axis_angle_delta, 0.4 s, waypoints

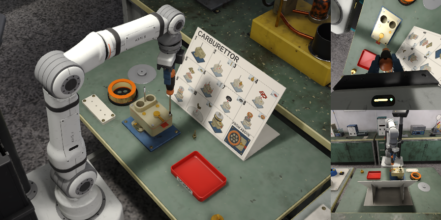R 458 46 281, -1 0 -100, 80 60 -1, 31. Base. Camera -184 -829 1292, 40 55 -73, 81 -58 0

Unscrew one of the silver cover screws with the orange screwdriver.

position: -0.2 -0.1 -0.2; rotation: 0.00 0.00 1.00 26.9; gripper: 0.0
base: 0.0 0.0 0.0
